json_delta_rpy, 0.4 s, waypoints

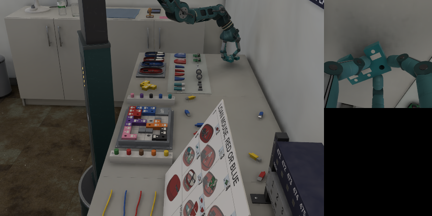R 591 119 51, 0 1 -100, -86 51 0, 29, tips 0 -22 153, 22 13 153, -19 11 152. Base. Camera -278 -1464 687, 27 84 -47, 95 -30 0

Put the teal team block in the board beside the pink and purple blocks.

{"arm": {"position": {"x": 0.7, "y": 32.3, "z": 30.4}, "rotation": {"roll": 13.4, "pitch": -0.8, "yaw": -15.6}, "grip": 0.10, "thumb": {"thumb_x": 0.0, "thumb_y": 8.7, "thumb_z": -3.4}, "index": {"index_x": -9.5, "index_y": -7.5, "index_z": -4.5}, "middle": {"middle_x": 7.5, "middle_y": -5.5, "middle_z": -4.0}}, "base": {"forward": 0.2, "left": 0.0, "turn_left": 0.1}}
